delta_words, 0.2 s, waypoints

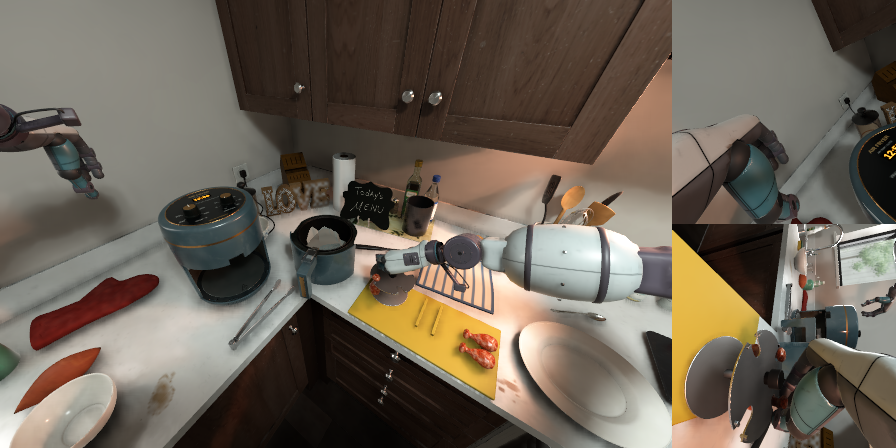R 166 534 531, -18 64 74, -97 0 -23, 9, tips 22 36 154, 24 76 155, 9 55 85. L -549 217 461, -13 97 21, 51 25 -82, 49, tips 22 -23 153, 30 -93 154, 6 -93 154. Base. Head 0 36. Camera 1547, 0 59 81, 100 0 0

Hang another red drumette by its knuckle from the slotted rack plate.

R right 1 down 2 near 3 tipaway 0 close 9t501505499i501494498m500500500 L right 0 tipaway 0 close 1t500500500i500500500m500500500 B500500500
